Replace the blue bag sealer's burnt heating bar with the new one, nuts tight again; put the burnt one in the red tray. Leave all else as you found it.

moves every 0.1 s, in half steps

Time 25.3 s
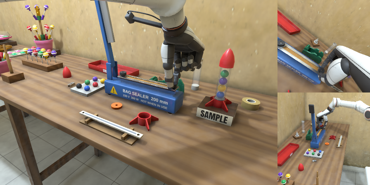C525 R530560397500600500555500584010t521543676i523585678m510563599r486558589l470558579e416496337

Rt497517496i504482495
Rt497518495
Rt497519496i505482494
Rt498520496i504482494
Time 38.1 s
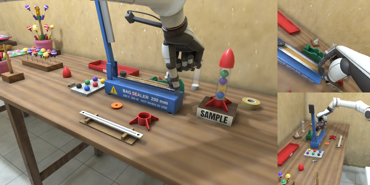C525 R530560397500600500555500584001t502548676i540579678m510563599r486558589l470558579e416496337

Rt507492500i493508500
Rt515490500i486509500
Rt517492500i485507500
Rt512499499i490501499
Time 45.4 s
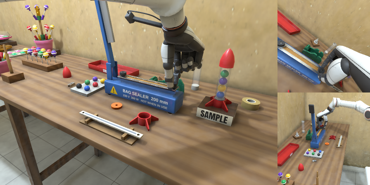C525 R530560397500600500555500584012t520541677i522586679m509562606r486557594l470556585e416496337

Rt502513497i501490497m500500496r500500496l500500496
Rt502518496i502485495m500499495l501500496
Rm500500495r500500496l501501496
Rm500500495r500500496l501501496
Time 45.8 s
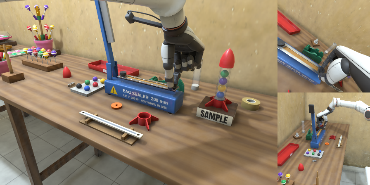C525 R530560397500600500555500584009t521543677i522585678m509562600r486557589l470556580e416496337

Rm500500496r500500496
Rm500500496r500501496l500501497
Rm500500496r500501496l500501497
hold
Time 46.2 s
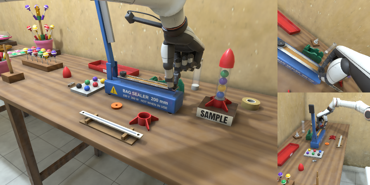C525 R530560397500600500555500584009t521543677i522585678m509562595r486557584l470558576e416496337

Rm500500496r500501496l500501497
Rm500500496l500501497
hold
Rm500501497r499502498
hold
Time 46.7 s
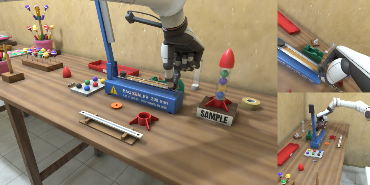C525 R530560397500600500555500584009t521543677i522585678m509563590r486559580l469559573e416496337

hold
Rt501512497i502488497m500499502r500499501l500500501
Rt500499500i500502500m500499504r500499503l500499502
Rt500495500i500505500m500499505r500499504l501499503
Rm500500504r500499504l501499503
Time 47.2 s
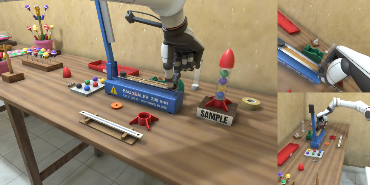C525 R530560397500600500555500584014t521540677i522588678m509562594r486558583l469558575e416496337

Rm500500503r500499503l501500503
Rm500500503r500499503
Rl501500502
Rt500505499i500495499m500500502r500500502
Rt501513498i501487497
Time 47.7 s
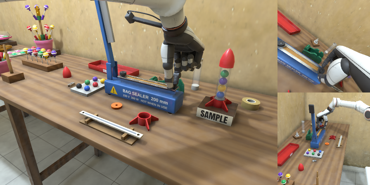C525 R530560397500600500555500584015t521539677i522590678m509562598r486557587l469558578e416496337

Rt501519496i502481495m500500502r500500501l500500501
Rt498518496i503482495r500500501
Rt497518496
Rt497518496i504482495r500500501
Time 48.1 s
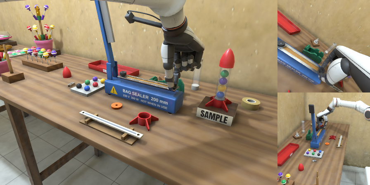C525 R529560397500600500555500584009t519543677i523584678m510562599r486557588l469558579e416496337

Rt498519496i505482495
Rt498520495i505482494l501500501
Rt499521496i504481494m499501501
Rt501522496i503481494
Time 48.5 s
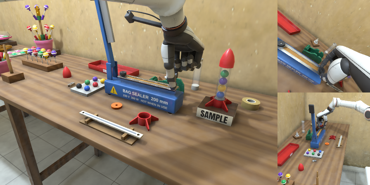C525 R529560397500600500555500584006t512545677i530583678m509562600r486557589l470558580e416496337

Rt502522497i502481494
Rt504522497i500481494
Rt496504500i503497500
Rt496500500i504500500r500500501
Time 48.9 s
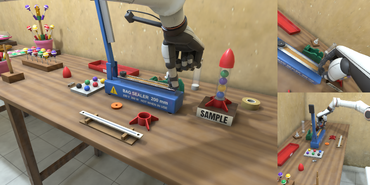C525 R529560397500600500555500584000t505550677i538578678m509563600r486557589l470558580e416496337

Rt496498500i504502500
Rt499496500i500504500
Rt506493500i494508500
Rt514491500i487510500
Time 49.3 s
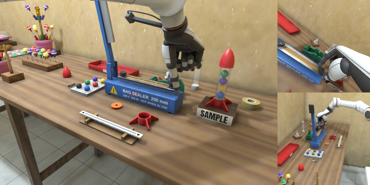C525 R530560397500600500555500584005t504546677i538582678m509563600r486557590l470558580e416496337

Rt517492500i485508500
Rt512498499i489502499
Rt506508498i495492498
Rt503517496i500483496
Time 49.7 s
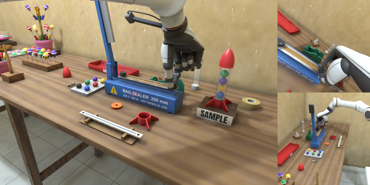C525 R530560397500600500555500584012t520541677i523587677m509563600r486557590l470558580e416496337

Rt503519496i502481496
Rt498518496i503482495
hold
Rt497519495i504482494
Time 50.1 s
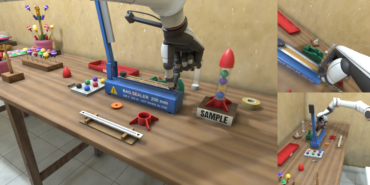C525 R529560397500600500555500584009t518543677i524584678m509563600r486557590l470558580e416496337

Rt498520495i505482494
Rt499521496i505481494
Rt500522496i504481494
Rt502522497i502481494
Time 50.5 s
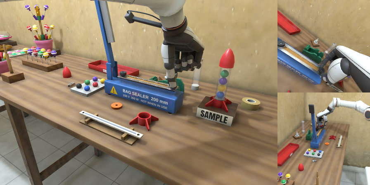C525 R529560397500600500555500584005t510546677i531582678m509563600r486557590l470558580e416496337

Rt503522497i500481494
Ri498481494
Rt496502500i503499500
Rt495498500i504502500
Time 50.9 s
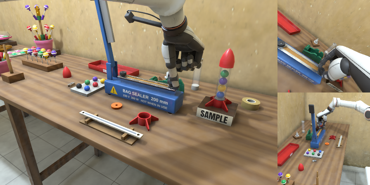C525 R529560397500600500555500584000t504551677i538577678m509563600r486557590l470558580e416496337

Rt497496500i502504500
Rt503493500i497507500
Rt511491500i490509500
Rt517491500i485509500
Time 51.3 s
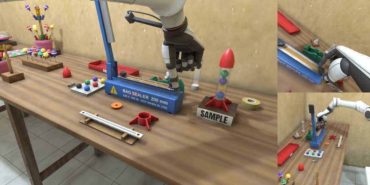C525 R530560397500600500555500584008t506544677i536585678m509563600r486557590l470558580e416496337

Rt515495500i487504500
Rt509503499i493496499
Rt504514497i498486497
Rt502519496i501481496
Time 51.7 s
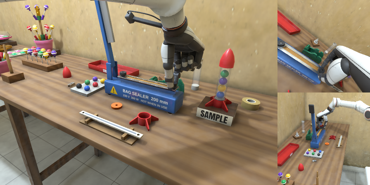C525 R530560397500600500555500584011t520542677i523586678m509563600r486557590l470558580e416496337

Rt498518496i502482495
Ri504483495
Rt497519495i504482494
Ri505482494
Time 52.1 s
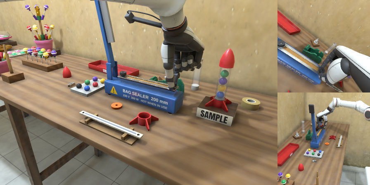C525 R529560397500600500555500584009t517543677i524584678m509563601r486557590l470558580e416496337

Rt498520496i504482494
Rt499521496i504481494
Rt501522496i503481494
Rt502522496i501481494
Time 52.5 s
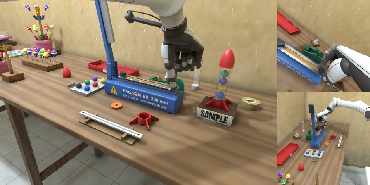C525 R529560397500600500555500584004t509546677i532581679m509563601r486557590l470558580e416496337

Rt504521497i499481494
Rt496503500i503497500
Rt495501500i505500500
Rt495499500i504502500
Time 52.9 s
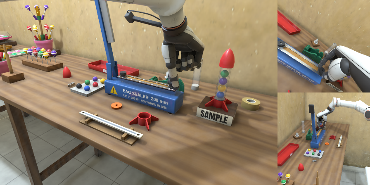C525 R529560397500600500555500584000t504549677i538579679m509563600r486557590l470558580e416496337

Rt500496500i500505500
Rt508492500i493509500
Rt515491500i486509500
Rt516492500i485506500
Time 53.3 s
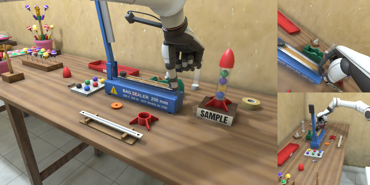C525 R530560397500600500555500584011t510543677i533587679m509563600r486557590l470558580e416496337

Rt511499499i490499499
Rt506509498i496490498
Rt503518496i501483495
Rt499519496i503481495
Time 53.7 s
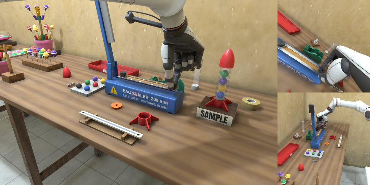C525 R530560397500600500555500584010t520542677i522585678m509563600r486557590l470558580e416496337

Rt498518496
hold
Rt499519495i504482494
Rt499520496i505482494
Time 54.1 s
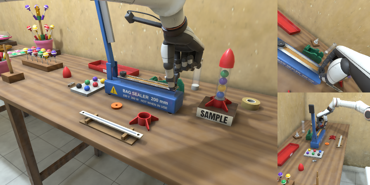C525 R529560397500600500555500584009t516543677i525584678m509563600r486557590l470558580e416496337

Rt499521496i505481494
Rt500522496i503481494
Rt502522496i501481494
Rt504521497i499481494
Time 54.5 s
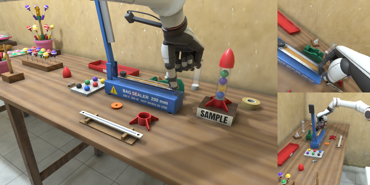C525 R529560397500600500555500584002t508548677i534580678m509563600r486557590l470558580e416496337

Rt497504500i503497500
Rt496501500i504500500
Rt495499500i504502500
Rt498497500i502503500
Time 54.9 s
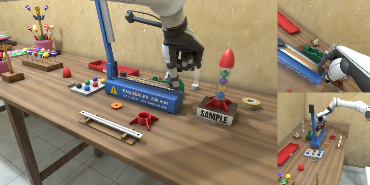C525 R530560397500600500555500584000t502550677i539579678m509563600r486557590l470558580e416496337

Rt505493500i496507500
Rt513491500i489509500
Rt517491500i485508500
Rt513496499i487503499
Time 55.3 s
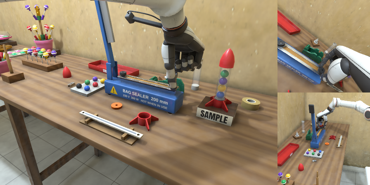C525 R530560397500600500555500584013t514541677i529588679m509563600r486557590l470558580e416496337

Rt508505498i494494498
Rt504515497i499485496
Rt503519496i502481495
Rt498518496i502482495
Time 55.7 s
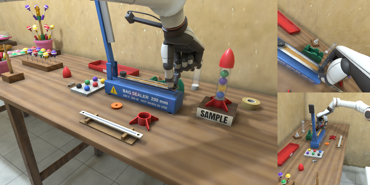C525 R530560397500600500555500584010t521543677i523585678m509563600r486557590l470558580e416496337

Ri503482495
Rt497519496i504482495
Rt498520496i505482495
Rt499521496i506482494
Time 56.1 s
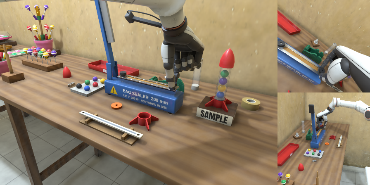C525 R529560397500600500555500584008t515544677i526584678m509563600r486557590l470558580e416496337

Rt500522496i505481494
Rt501522496i502481494
Rt503521497i499481494
Rt505520497i497481494
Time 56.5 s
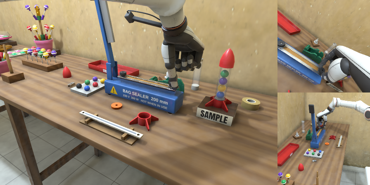C525 R529560397500600500555500584001t507549677i535580678m509563600r486557590l470558580e416496337

Rt497502500i504498500
Rt495499500i505501500
Rt496498500i504503500
Rt502495500i499506500
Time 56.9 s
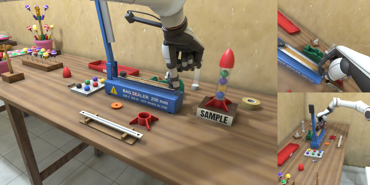C525 R530560397500600500555500584001t502549677i540579678m509563600r486557590l470558580e416496337

Rt510492500i492509500
Rt516491500i486509500
Rt515493500i485506500
Rt510501499i491498499
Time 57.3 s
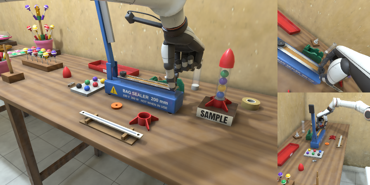C525 R530560397500600500555500584015t517540677i526589678m509563600r486557590l470558580e416496337

Rt505512497i497488497
Rt502519496i501481495
Rt498518496i502482495
Ri503482495
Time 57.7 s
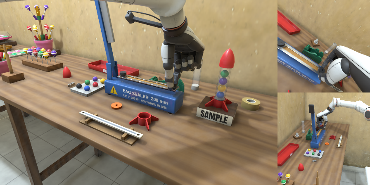C525 R530560397500600500555500584010t520543677i522585678m509563600r486557590l470558580e416496337

Rt497518495i504482494
Rt498519495i505482494
Rt499521496i506482494
Rt500521496i505482494
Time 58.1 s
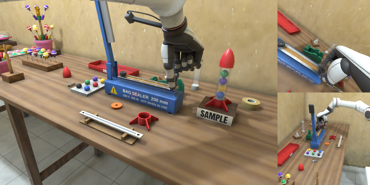C525 R529560397500600500555500584008t513544677i528583678m509563600r486557590l470558580e416496337

Rt501522496i503481494
Rt503521497i500481494
Rt505520497i499481494
Rt497503500i503497500
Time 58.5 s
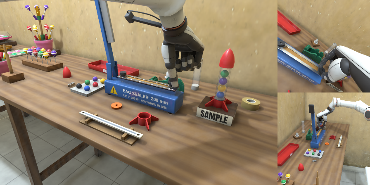C525 R529560397500600500555500584000t506550677i536579678m509563600r486557590l470558580e416496337

Rt496500500i504500500
Rt496498500i504502500
Rt500496500i501504500
Rt506492500i494508500
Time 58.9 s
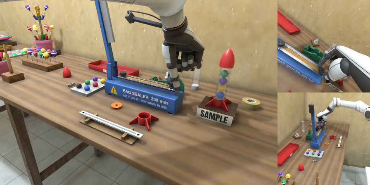C525 R530560397500600500555500584001t501549677i540579678m509563600r486557590l470558580e416496337

Rt514490500i487510500
Rt516492500i484508500
Rt513498500i489501500
Rt507508498i495492498
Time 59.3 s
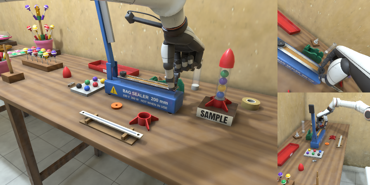C525 R530560397500600500555500584015t519539677i524589678m509563600r486557590l470558580e416496337

Rt503517497i500483496
Rt502519496i502482495
Rt498517496i503482495
Rt498518496i504482495
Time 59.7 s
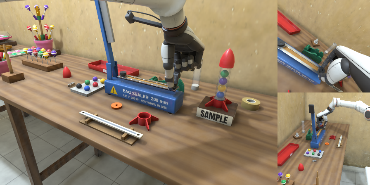C525 R530560397500600500555500584009t519543677i523585678m509563600r486557590l470558580e416496337

Rt498518495i505482494
Rt499520496i505482494
Rt500521496i504481494
Rt501521496i503481494
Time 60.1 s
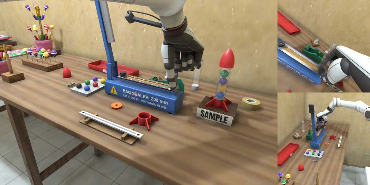C525 R529560397500600500555500584006t511545677i530583678m509563600r486557590l470558580e416496337

Rt503521496
Rt505521497i500481494
Rt506520497
Rt497502500i504499500
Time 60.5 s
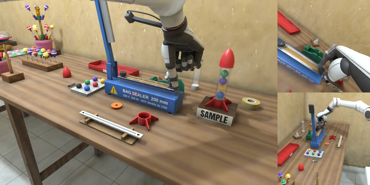C525 R529560397500600500555500584000t505550677i537578678m509563600r486557590l470558580e416496337

Rt496498500i504502500
Rt498496500i503504500
Rt503493500i497507500
Rt511491500i490509500
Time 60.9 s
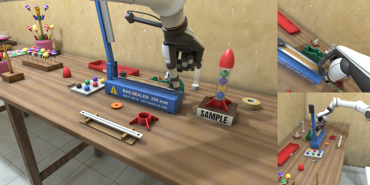C525 R530560397500600500555500584004t503547677i540581678m509563600r486557590l470558580e416496337

Rt516491500i485508500
Rt514495500i486504500
Rt509504499i493496499
Rt504514498i498487497
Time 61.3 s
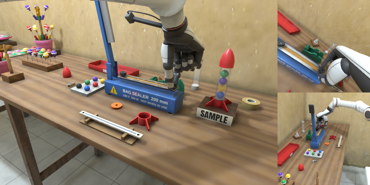C525 R530560397500600500555500584014t520540677i523588678m509563600r486557590l470558580e416496337

Rt503519496i502481495
Rt498518496i502482495
Ri503482495
Rt498518496
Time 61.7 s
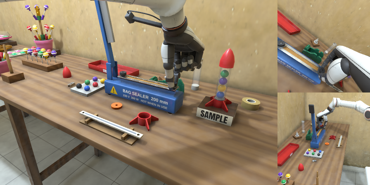C525 R529560397500600500555500584009t517543677i523584678m509563600r486557590l470558580e416496337

Ri504482494
Rt500519496i505482494
Rt500520496
Rt501520496i503482494
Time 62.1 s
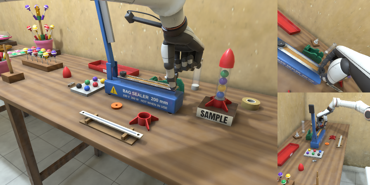C525 R529560397500600500555500584007t512545677i529583678m509563600r486557590l470558580e416496337

Rt503520496i501482494
Rt504520496i500482494
Rt499501500i503499500
Rt498498500i504503500
